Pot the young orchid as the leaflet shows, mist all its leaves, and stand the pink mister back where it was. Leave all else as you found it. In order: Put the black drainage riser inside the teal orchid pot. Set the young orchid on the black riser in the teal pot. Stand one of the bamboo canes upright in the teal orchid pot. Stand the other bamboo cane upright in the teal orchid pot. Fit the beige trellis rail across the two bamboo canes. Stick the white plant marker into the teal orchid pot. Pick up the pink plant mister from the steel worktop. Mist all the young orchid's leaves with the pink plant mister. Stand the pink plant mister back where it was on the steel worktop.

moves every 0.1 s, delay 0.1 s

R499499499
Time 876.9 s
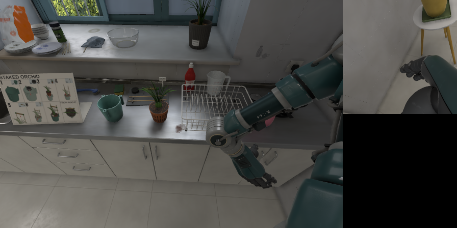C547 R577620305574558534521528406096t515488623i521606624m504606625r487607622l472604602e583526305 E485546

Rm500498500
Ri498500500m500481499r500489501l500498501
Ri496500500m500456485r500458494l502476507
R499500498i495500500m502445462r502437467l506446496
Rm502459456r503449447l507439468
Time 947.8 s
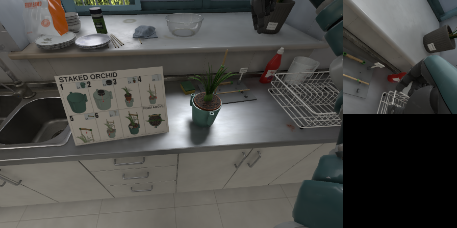C547 R576542395531595494513502599013t514527625i515566626m506544574r490541566l479539560e585531303 E485546

B502450522
B502452521
B501454520
B500456519
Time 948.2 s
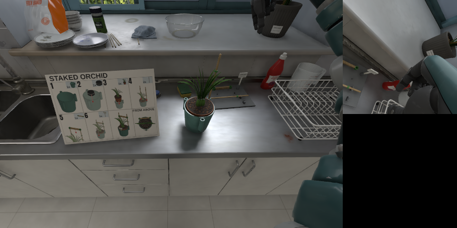C547 R577542394532595494513502599013t514527625i515566626m506544574r490541566l479539560e586531302 E485546

B500458517
B501462516
B501465514
B501470513
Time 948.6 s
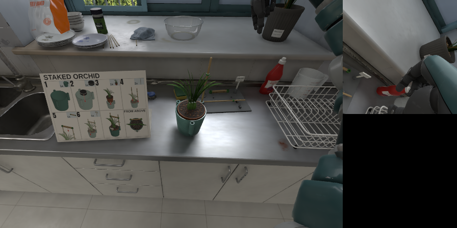C546 R577542395531595494513502599013t514527625i515566626m506544574r490541566l479539560e586531305 E485546

B501474512
B500479510
B500483508
B500488505
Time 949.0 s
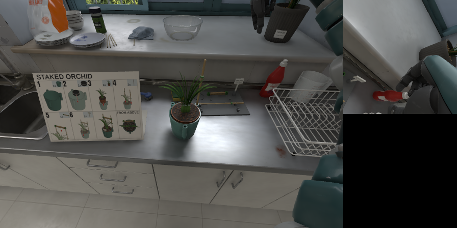C547 R576542394531595494513502599013t514527625i515566626m506544574r490541566l479539560e586531304 E485546

B500492503
hold
hold
hold
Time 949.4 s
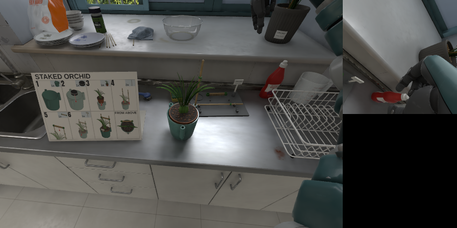C547 R576542394531595494513502599013t514527625i515566626m506544574r490541566l479539560e586531304 E485546

hold
hold
hold
hold
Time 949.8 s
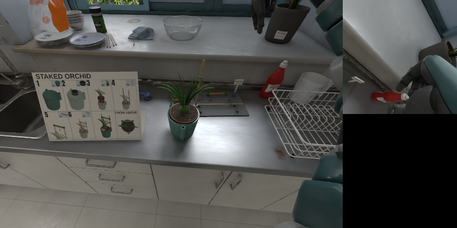C547 R576542395531595494513502599013t514527625i515566626m506544574r490541566l479539560e587531304 E485546

hold
R499504498500500502500t501502500i500498500
R500511499500499504500
R502522500501499508500
R503531500501499512500
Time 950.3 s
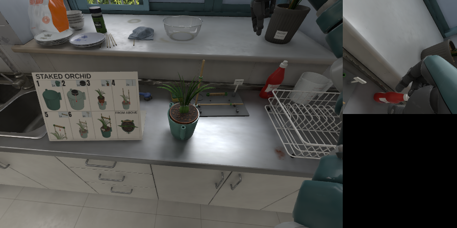C547 R577546395527596494512502599011t515529625i515565626m506544574r490541566l479539560e590534303 E485546

R504540500501498515500
R504546501502497517500
R505549501502497518500
R505549501501498518500e517522486
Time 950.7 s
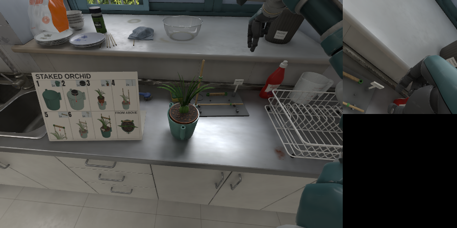C547 R578564396505600497508503600010t515529625i515565626m506544574r490541566l479539560e598545298 E485546

R504549502501498519500e514521487
R503550502502498519500e512522489
R504551502502497518500e510523490
R505550501502497518500e506521493
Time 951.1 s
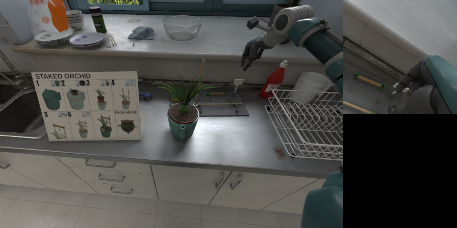C547 R578583397482598498505503600010t515529625i515565626m506544574r490541566l479539560e602551294 E485546

R505550501502498519500e503521496
R505549502502498518500
R503544502502498516500
R502537501501498514500
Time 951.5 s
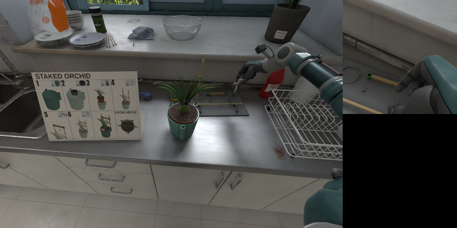C547 R580604399457590499500502600010t515529625i515565626m506544574r490541566l479539560e604560292 E485546

R502527500501499510500
R500517499501500506500
R499507498
R499501498
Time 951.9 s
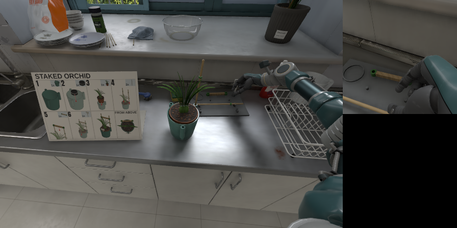C547 R580617399443582499498500600010t515529625i515565626m506544574r490541566l479539560e601568294 E485546

hold
hold
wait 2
R498498498500499500500
R497498498
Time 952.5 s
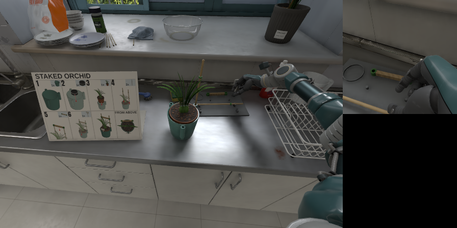C547 R580617399443582499498500600010t515529625i515565626m506544574r490541566l479539560e601568294 E485546

hold
hold
hold
R498502498
R496507498
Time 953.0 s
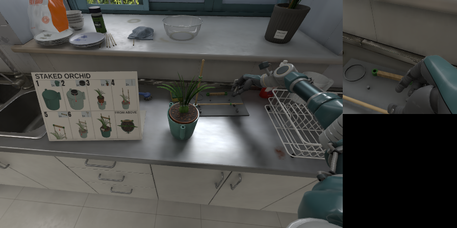C547 R580617399443582499498500600010t515529625i515565626m506544574r490541566l479539560e601568294 E485546

R493515497500501500500
R490520496
R490523495500501500500
R490523496
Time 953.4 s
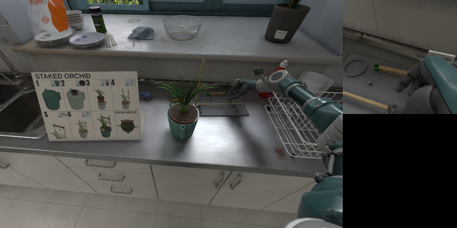C547 R577624399443582499499500600010t515529625i515565626m506544574r490541566l479539560e601570294 E485546

R491521497500501500500
R493517497
R495513497
R497509498
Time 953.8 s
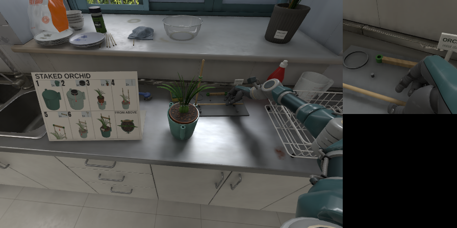C547 R574633398443582499500500600010t515529625i515565626m506544574r490541566l479539560e600574294 E485546

R499506499
R499503499e496500503
hold
hold
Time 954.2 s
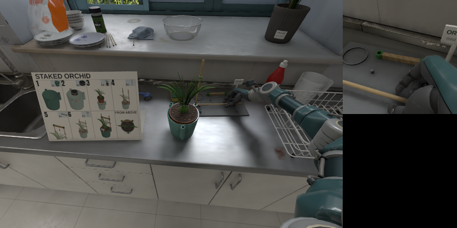C547 R574636398443582500500500600010t515529625i515565626m506544574r490541566l479539560e599576294 E485546

hold
Rt500506500i501493500
hold
Rt500506499i501493499
Rt500506499i501493499
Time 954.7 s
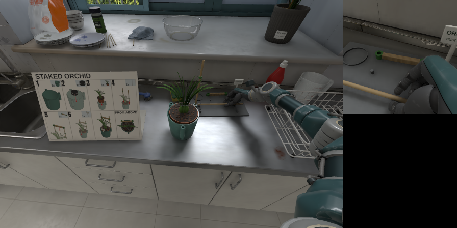C547 R574636398443582500500500600001t515534625i516558626m506544574r490541566l479539560e599575294 E485546

Rt499505500i500494500
Rt499500500i500499500
Rt500504498i500496497m500500499r500500499l500500499
Rt501505498i501494497m500500497r500500497l501500497
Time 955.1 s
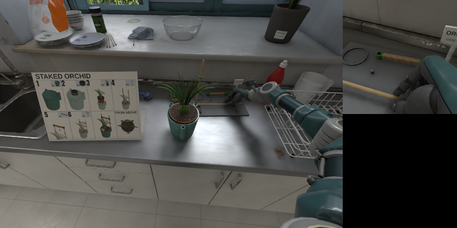C547 R574636398443582500500500600000t515536625i516556627m506544574r490541566l479539560e599575295 E485546

Rt501510498i501491497
Rm500500497r500500497
Rm500500497r500500497l500500498
Rt501508498m500500497l500500498
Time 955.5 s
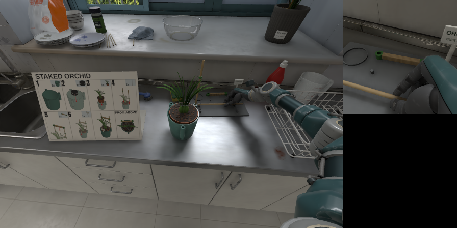C547 R574636398443582500500500600000t515537625i516556626m506544571r490541562l479539557e599575294 E485546

Rm500500497r499501498
Rm500500497r499501498l500501498
R499497498
R499495498
R499492498
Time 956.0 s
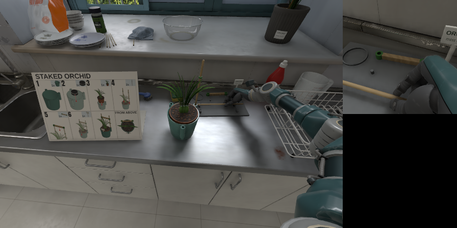C547 R574636398443582499500500600000t515537625i516555626m506544566r490541559l478540554e599575294 E485546

R499487499
R499481499
R501473498500500499500
R502466497500500497500
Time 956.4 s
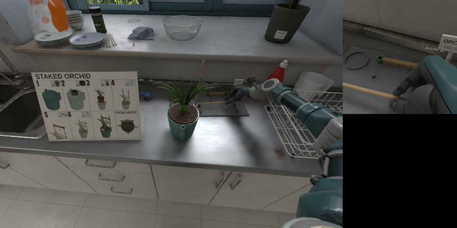C547 R574631398443582500500500600000t515537625i516555626m506544566r490541559l478540554e600573294 E485546

R505459497499501494500
R507454497499501491500
R510449497499502488500
R512447497498502487500e503475498
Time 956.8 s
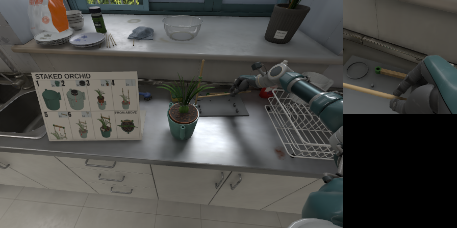C547 R576615397449586499501501600000t515537625i516555626m506544566r490541559l478540554e604565291 E485546

R512445497498501486500
R512445496498501486500
R512446496498502486500
R512446497498502486500
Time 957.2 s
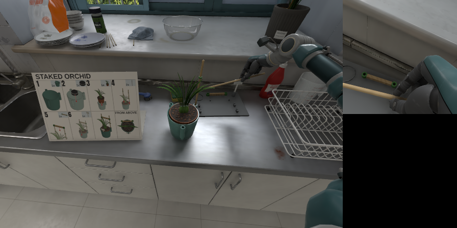C547 R583593396467595498504503600000t515537625i516555626m506544566r490541559l478540554e605555291 E485546

R512446497498501485500
R511446496498501485500
R511446496498502486500
R511446497498502486500e481472515
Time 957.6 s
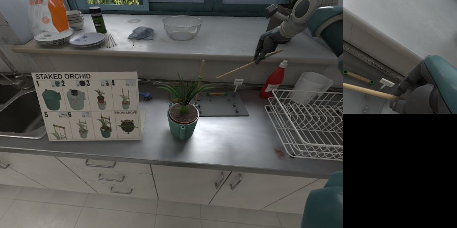C547 R589570395488599496508505600000t515537625i516555626m506544566r490541559l478540554e601547295 E485546

R511447497498501485500e479469514
R511446496498501485500e477468513
R511447496498501485500e473468513
R510449497498501486500e469467513
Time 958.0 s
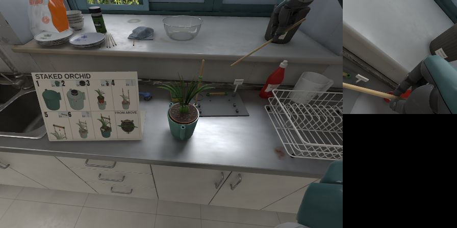C547 R596547394508599493512506599000t515537625i516555626m506544566r490541559l478540554e593535300 E485546

R509454497498501487500
R507461497499501489500
R506471498499501491500
R504481498499500494500
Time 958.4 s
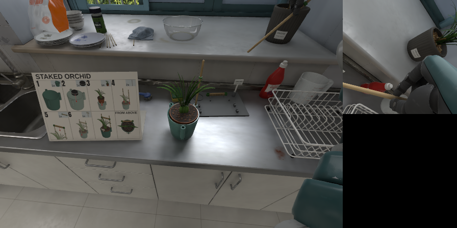C547 R602526393527596490516506599000t515537625i516555626m506544566r490541559l478540554e579519304 E485546

R501490498
R500496498500500498500
hold
hold
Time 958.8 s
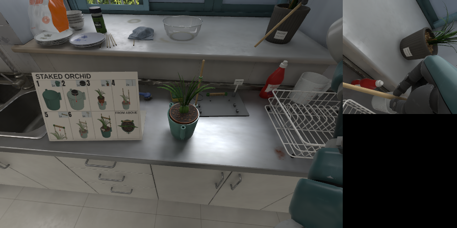C547 R603522393531594489516506599000t515537625i516555626m506544566r490541559l478540554e575517305 E485546

hold
hold
hold
R498501497
hold
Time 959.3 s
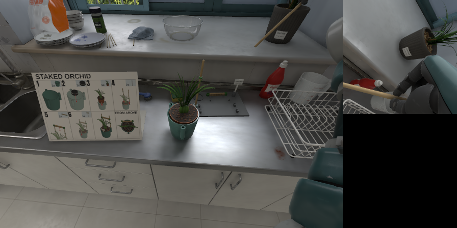C547 R603522393531594489516506599000t515537625i516555626m506544566r490541559l478540554e575517305 E485546

hold
hold
hold
B501504500
B502511500
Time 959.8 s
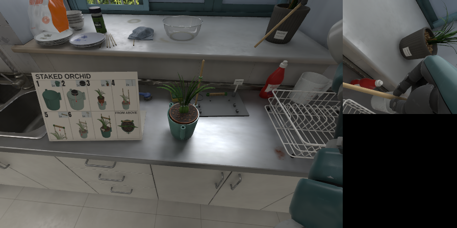C547 R603522393531594489516506599000t515537625i516555626m506544566r490541559l478540554e576517305 E485546

B503519500
B504527500
B505535500
B507542500
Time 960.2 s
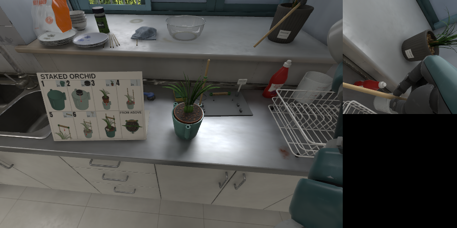C547 R602522393531594489516506599000t515537625i516555626m506544566r490541559l478540554e575517305 E485546

B508547500
R501503501 B509554501
B510558499
B511562499
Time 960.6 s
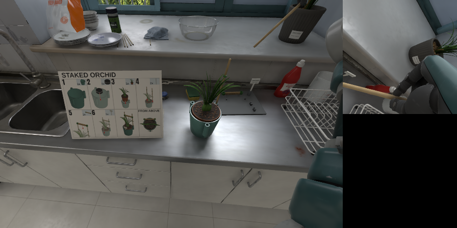C547 R603523394531594489516506599000t515537625i516555626m506544566r490541559l478540554e575517306 E485546

B511565499
B511568499
B511570499
B511571500
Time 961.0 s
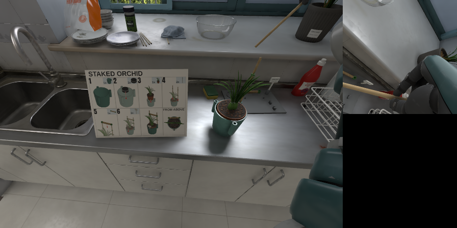C547 R603522393531594490516506599000t515537625i516555626m506544566r490541559l478540554e572517304 E485546

B511571500
B511570500
B512569499
B511566499
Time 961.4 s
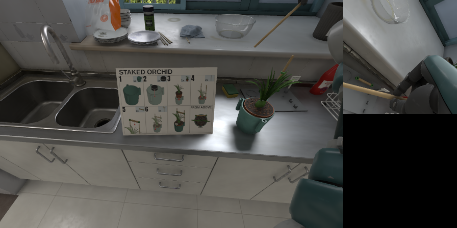C547 R603522393531594489516506599000t515537625i516555626m506544566r490541559l478540554e573517304 E485546

B510563499
Ri502490497 B509558500
B509554500
B508548500
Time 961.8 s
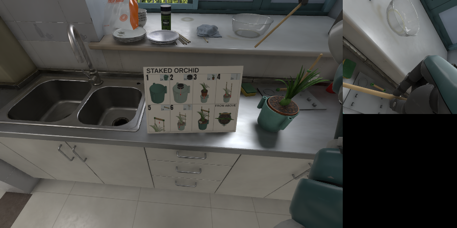C547 R603522393531594489516506599000t515537625i516555626m506544566r490541559l478540554e577517305 E485546

B507542500
B506535500
B505528500
B503520499
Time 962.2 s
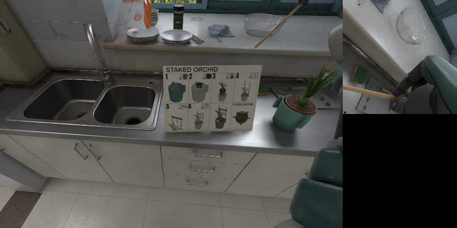C547 R603522393531594489516506599000t515537625i517555626m506544566r490541559l478540554e577517305 E485546

B502513499
hold
hold
hold
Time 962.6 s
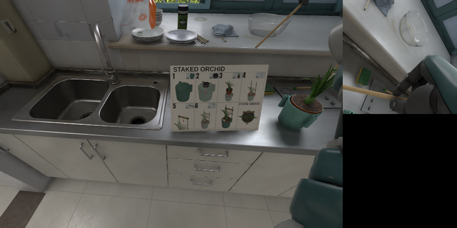C547 R604522393531594489516506599000t515537625i517555626m506544566r490541559l478540554e577518305 E485546

B500501500 E491498
E467494
E435488
E406482
